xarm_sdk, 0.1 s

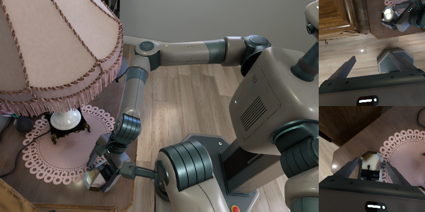R 627 175 17, 34 28 -90, 64 -77 0, 106. L 446 317 226, 0 0 -100, 0 -100 0, 128. Camera 540 441 766, -15 -64 -75, -98 1 19
right.set_servo_cartesian([626.7, 174.9, 16.9, 179.8, -26.1, 40.0])
right.set_gripper_position(707)
left.set_servo_cartesian([445.9, 316.9, 226.0, 179.9, 0.1, 0.0])
left.set_gripper_position(850)

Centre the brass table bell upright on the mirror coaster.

right.set_servo_cartesian([624.5, 170.5, 27.7, 180.0, -26.0, 39.9])
left.set_servo_cartesian([446.2, 316.9, 225.9, 180.0, 0.1, 0.0])
